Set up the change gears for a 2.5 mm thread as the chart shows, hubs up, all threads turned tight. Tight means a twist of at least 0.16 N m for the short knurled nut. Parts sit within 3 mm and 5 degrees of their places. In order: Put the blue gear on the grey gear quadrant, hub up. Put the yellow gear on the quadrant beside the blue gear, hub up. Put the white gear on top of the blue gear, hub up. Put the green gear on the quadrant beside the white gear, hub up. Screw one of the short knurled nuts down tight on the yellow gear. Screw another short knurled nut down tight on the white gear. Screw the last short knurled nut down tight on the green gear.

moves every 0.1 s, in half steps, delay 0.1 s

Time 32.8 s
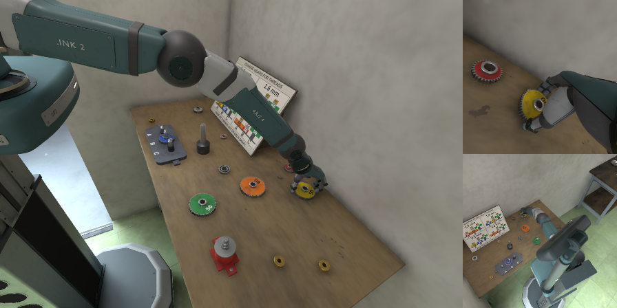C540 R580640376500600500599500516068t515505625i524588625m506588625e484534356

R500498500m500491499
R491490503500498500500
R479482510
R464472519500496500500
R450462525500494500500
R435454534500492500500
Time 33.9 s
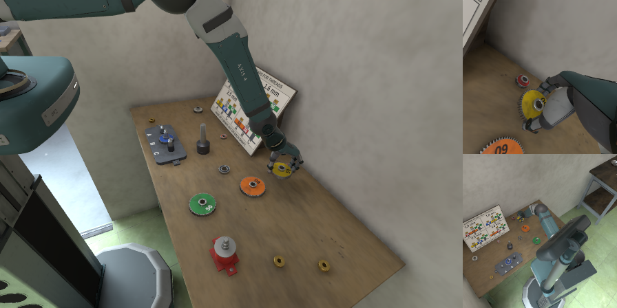C540 R556626388501600500597499526067t515505625i524587625m506587625e480502364

R403454553499484502500
R403454553499484502500
R403454553501484503500
R403454553502484501500
R402454555500482500500
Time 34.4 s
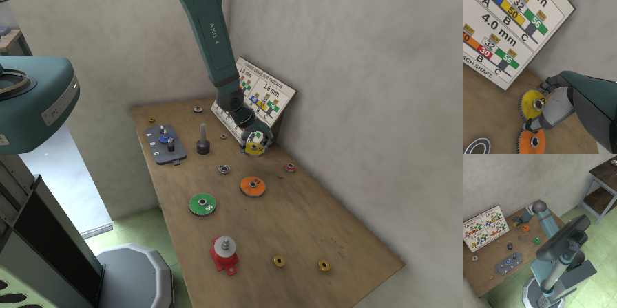C540 R532615401500600500592500539067t515505625i524587625m506587625e470483371

R402454555499482502500
R402456555499480502500
R400458554501480503500
R399466556502478501500t499519499
R396476556500476500500
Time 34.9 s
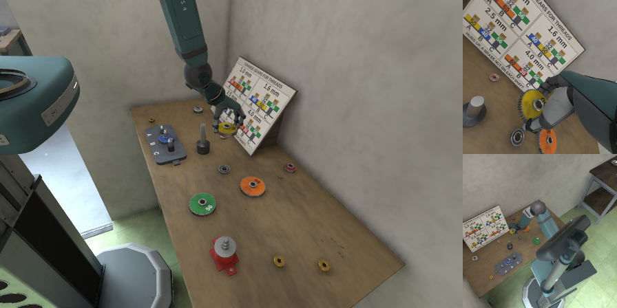C540 R507604414500600500584500554067t515505625i524587625m506587625e457469378

R395490558499474502500
R395496558501474503500
R395502558502474501500
R399508556502474501500
R403524553501474503500
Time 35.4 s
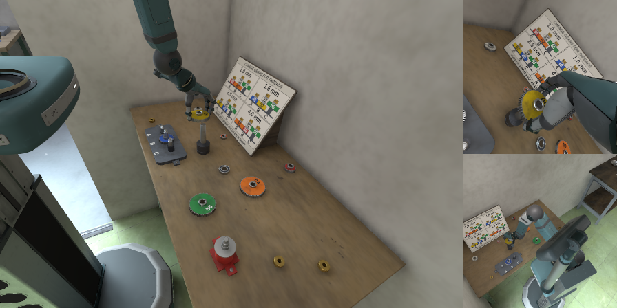C540 R481601427501600500571500571067t514505625i524586625m506587625e445464387

R404540552499474502500t502519499
R405552550502474501500
R408556549502476501500
R412556547502476501500
R419552543500478500500
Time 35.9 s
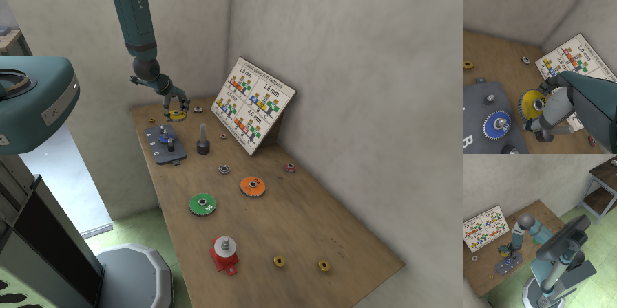C540 R457612440500600500553500585067t515505625i524587625m506587625e437472401

R434548535500482500500
R448540528502486501500
R463530516502490501500
R476520511
R487508506
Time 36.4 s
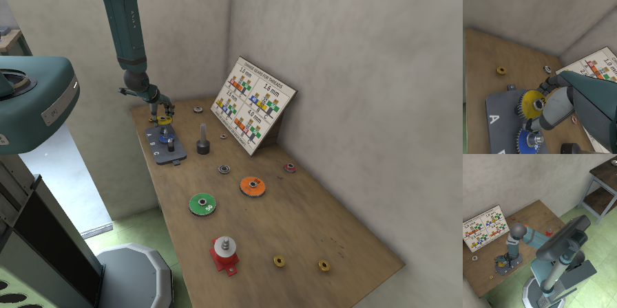C540 R442624448500600500540500592067t515505625i524587625m506587625e431483412

hold
hold
hold
hold
R500510500498498499500
R500522500
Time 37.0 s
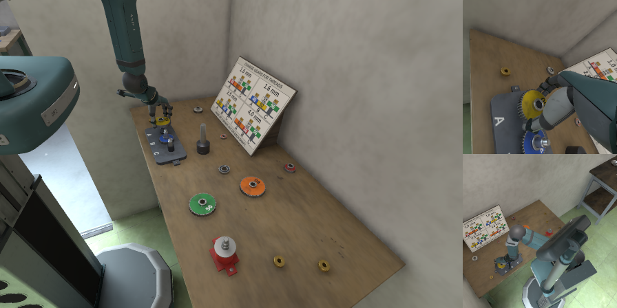C540 R440625449500600500539500592067t515505625i524587625m506587625e430484413

R498528499
R500528500
R500528500
R501526498
R501522498
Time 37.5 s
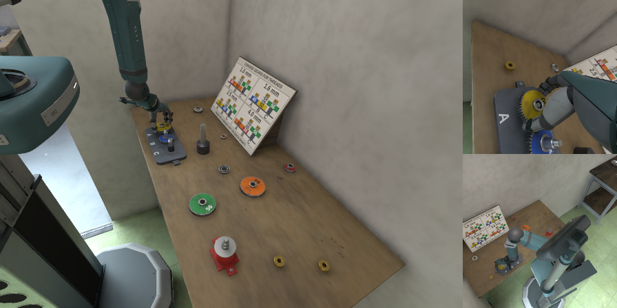C540 R440633449500600500538500593067t515504625i524586626m506587625e431491416

R500516500
hold
R500500500
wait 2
R500502500t501515500i499493500m500495500
Rt500505500i500497500m500498500
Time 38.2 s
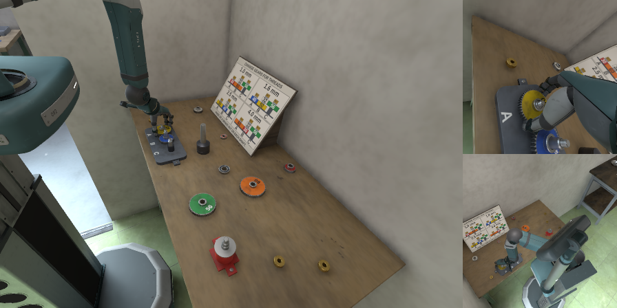C540 R440636449500600500538500592067t515504625i524586625m506587625e431495417

R500500500t500499500i500501500m500501500
Rt500497500i500503500m500503500
Rt500496500i500505500m500505500
Rt500494500i500508500m500508500
Rt500497500i500506500m500506500
Rm500503500
Rt500501500
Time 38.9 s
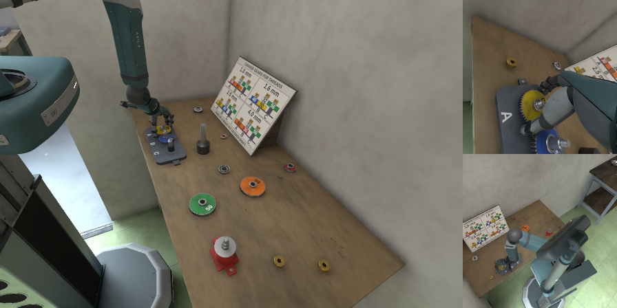C540 R440636449500600500538500592083t515497624i524595626m506595625e431495417

hold
R501496498
R500486500
R502472504
R506456513
R513448523500502500500
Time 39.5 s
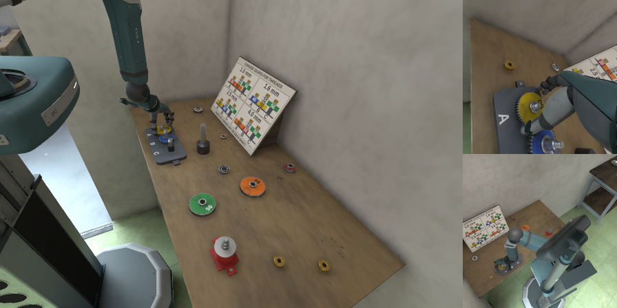C540 R441632449500600500538500592082t515498624i524595626m506595625e431492416

R523452541
R534462561500502500500
R544480579
R551494593500502500500
R553510597500502500500
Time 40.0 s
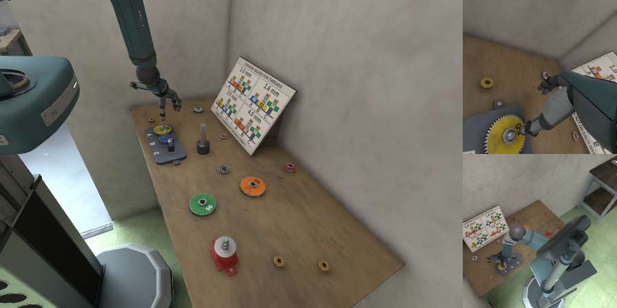C540 R449623464500600500539500592082t515498624i524595626m506595625e431485413

R554518600
R554524600500502500500
R554524600
R551524593503502499500
R548522587
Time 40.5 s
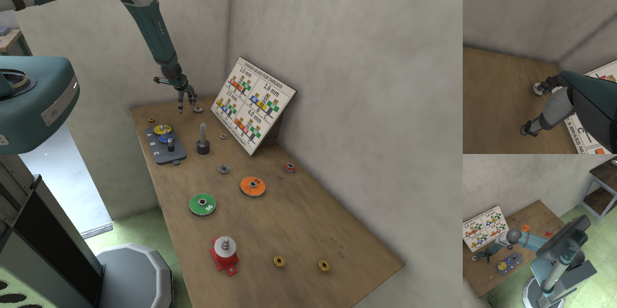C540 R462628490500600499541501591082t515498624i524595626m506595625e434499418

R541520572
R534516558
R524512540
R516506527
R508504513
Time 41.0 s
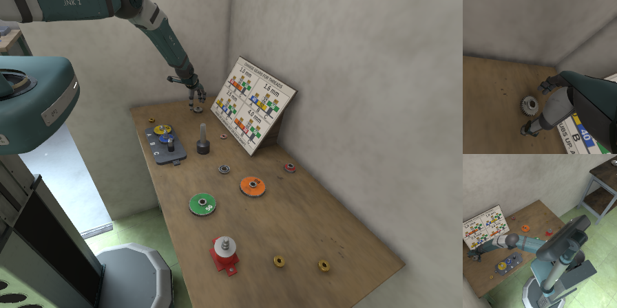C540 R471632505500600499541501591082t515498624i524595626m506595625e436517420

hold
R500500500
hold
R500500500500500500500
hold
R502506501t500511500i500489500m500488500
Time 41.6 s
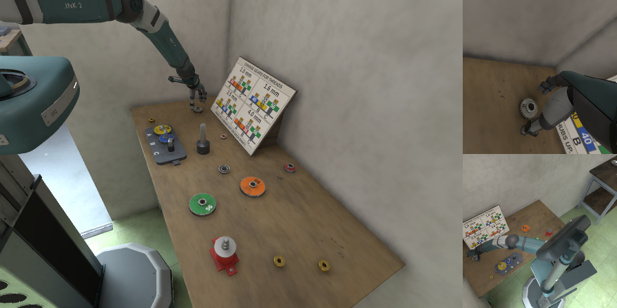C540 R472632507500600500541500591082t515498624i524595626m506595625e436520420

R502518504
R502528504t500511500i500489500m500489500
R502532504t500503500i500496500
R502528501t500503500i500497500
R500524500m500498500
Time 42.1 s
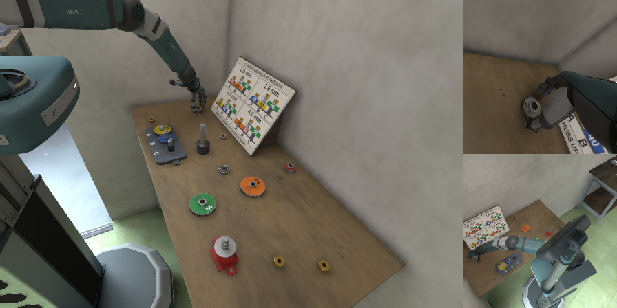C540 R472637508500600500541500591059t515509625i524583626m506583625e436526420

R500514500t501515499i499492499m500493499
Rt500504500i500498500m500498500
Rt500499500i500501500m500502500
Rt500495500
Rt500494500i500503500
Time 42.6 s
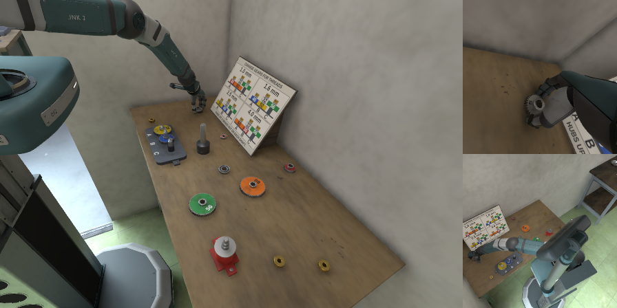C540 R472640508500600500541500591049t515516624i524579625m506579625e436529420

Rt500504500i500495500m500495500
Rm500495500
R500500500
Rt500505500i500495500m500495500
Rt500504500i500495500
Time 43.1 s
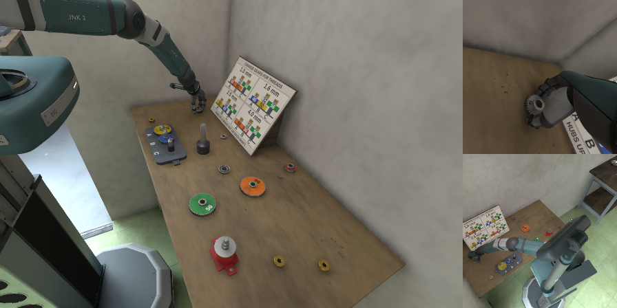C540 R472640508500600500541500591044t515517625i524576625m506576625e436529420

Rt500499500i500499500m500495500
R501500498t500503500i500499500m501500500
Rt501509498i500497499m500498499
Rt501514498i499495499m500497499
Ri499494499m500495499
Rt501513498i499492499m500494499
R498496496
R496488488
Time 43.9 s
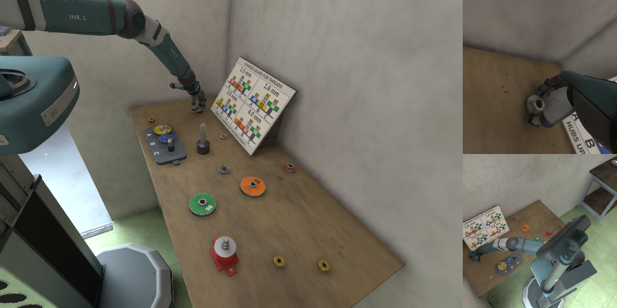C540 R472640507500600500541500591041t515519624i524574625m507575625e436529420

R493478474500502500500
R489470459
R482464443500502500500
R477460430
R473460418500502500500
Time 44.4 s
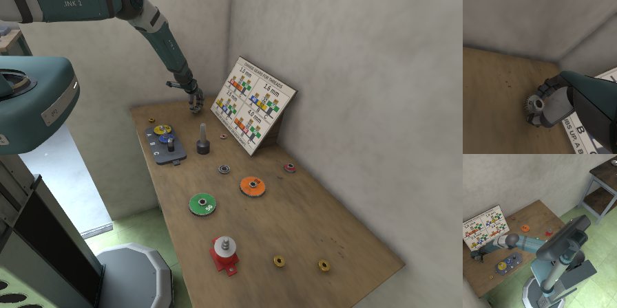C540 R470635499500600500542500591041t515519624i524574625m506574625e436515420

R469462408
R468466400499502502500
R467470397499504502500
R467474397
R469474398497504501500
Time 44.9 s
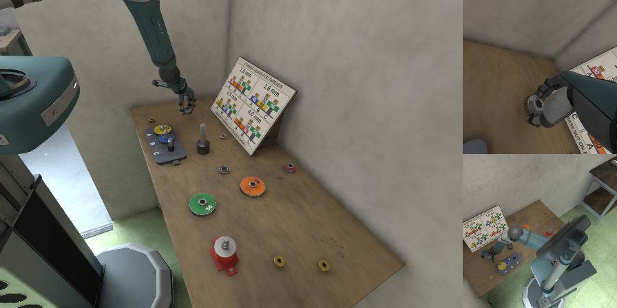C540 R462626476500600501544499590041t515519624i524574625m506574625e436493415

R469474398
R469474398497504501500
R468480403499504502500
R471486409499504502500
R476494420500504500500
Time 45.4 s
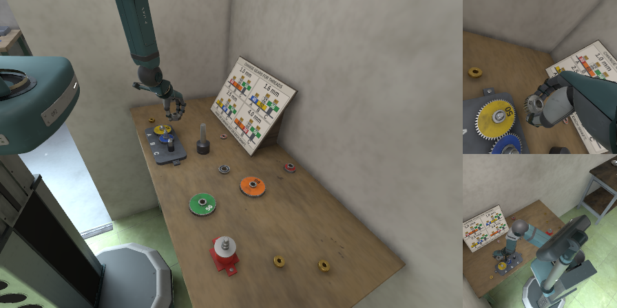C540 R454619450500600500547500588041t515519624i524574625m506574625e435480408

R479500434
R482506450499502502500
R489506466497502501500
R494502480
R499500490
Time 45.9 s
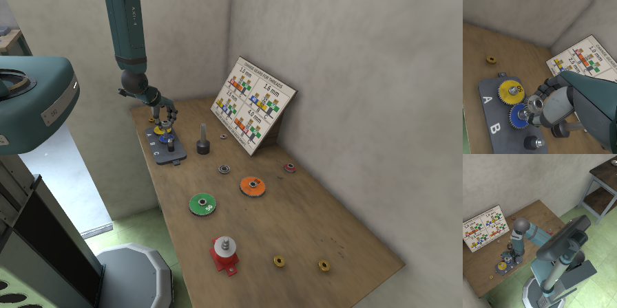C540 R448619435500600500550500587041t515519624i524574625m506574625e437479406

hold
hold
hold
R498512499
R498524499
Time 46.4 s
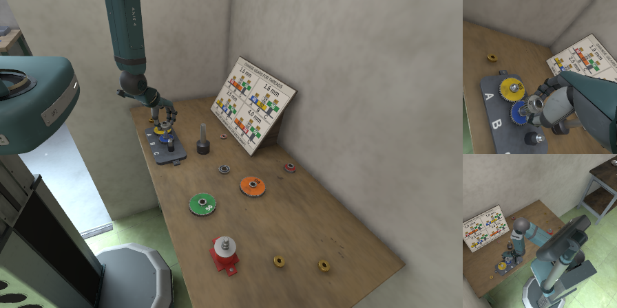C540 R448620433500600500550500587041t515519624i524574625m506574625e437479406

R498530499
R498530499
R500530500
R500528500
R500524500
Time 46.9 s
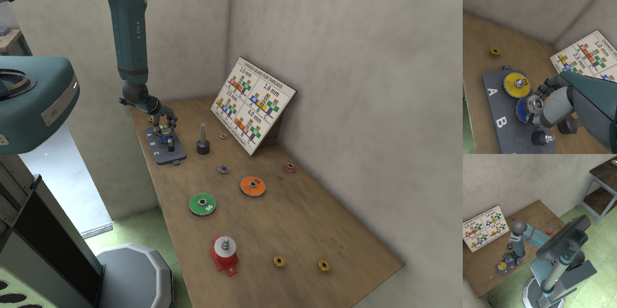C540 R448628433500600500550500587041t515519624i524574625m506574625e439486410

R500516500i499493499m500493498
R498508499
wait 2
R500502500t501509499i500495499m500495499
Rt500503500i500498500m500498500
R500500500t500499500i500501500m500501500
Rt500497500i500504500m500503500
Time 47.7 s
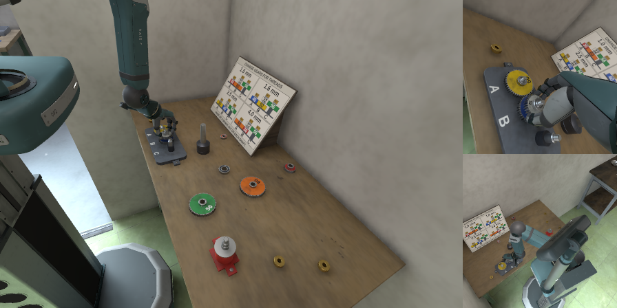C540 R448631433500600500550500587042t515517625i524574626m507575625e440490411

Rt500495500i500505500m500505500
Rt500484500i500517500m500517500
Rt500476500i500525500m500526500
Rt500477499i500524499m500524500
hold
hold
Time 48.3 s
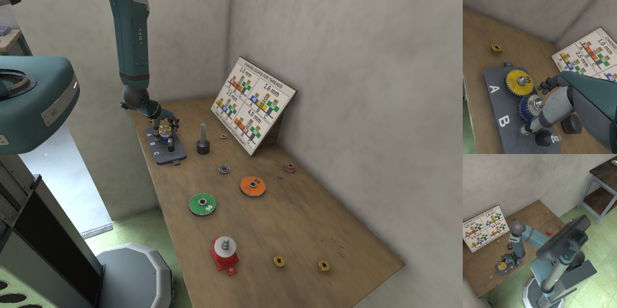C540 R448631433500600500550500587092t515494625i524601626m507600626e440490411

hold
hold
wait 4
R500496500
R501486498
R502472494500502500500
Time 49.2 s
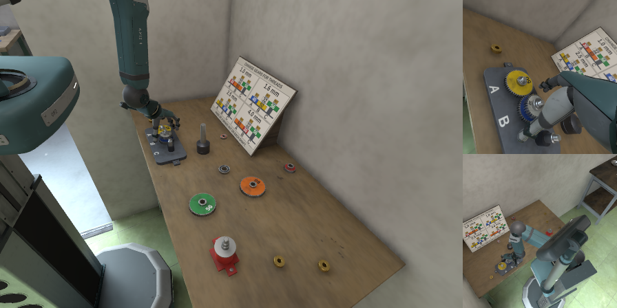C540 R448630433500600500550500587096t515489623i524603625m507605626e440490411

R507458486500504500500
R515452474500508500500
R524456456500512500500
R535468439500518500500
R546480423500524500500
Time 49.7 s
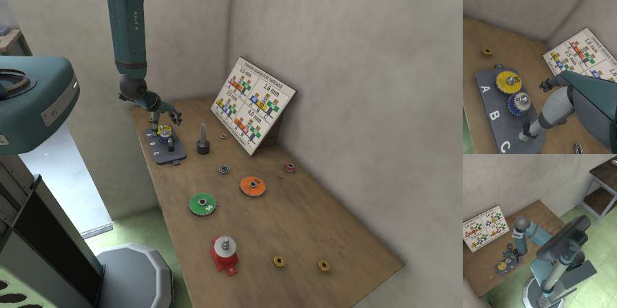C540 R452620427500600500556500583096t515489623i524603625m507605626e440480405

R555490409500530500500
R559504400500534500500
R562516399500536500500
R562524399498536499500
R561526396498536499500
